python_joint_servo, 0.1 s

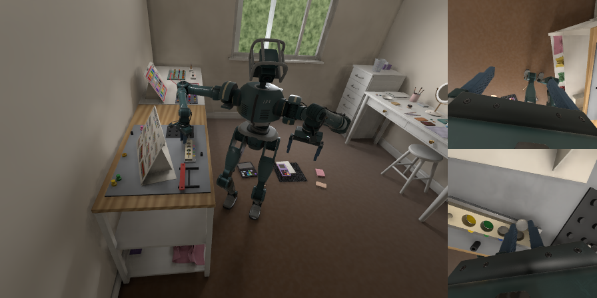R joints 58 87 -67 123 -100 86 61, 334 -395 68, 0 -8 -100, -41 -91 7, 24. L joints 109 52 -81 83 100 -115 34, 478 327 318, 0 0 -100, 0 -100 0, 110. Torso joints 330. Base. Camera 1379 285 906, -76 -28 -59, -40 92 7
right.servo_j([1.007, 1.521, -1.170, 2.153, -1.747, 1.500, 1.066])
right.gripper.move(0.024)
left.servo_j([1.906, 0.911, -1.414, 1.449, 1.738, -2.010, 0.592])
left.gripper.move(0.110)
torso.move(0.330)
base.move(0.000, 0.000, 0.000)

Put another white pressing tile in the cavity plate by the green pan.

right.servo_j([1.086, 1.353, -1.211, 2.061, -1.684, 1.578, 1.021])
right.gripper.move(0.020)
left.servo_j([1.904, 0.912, -1.414, 1.452, 1.738, -2.008, 0.593])
torso.move(0.331)
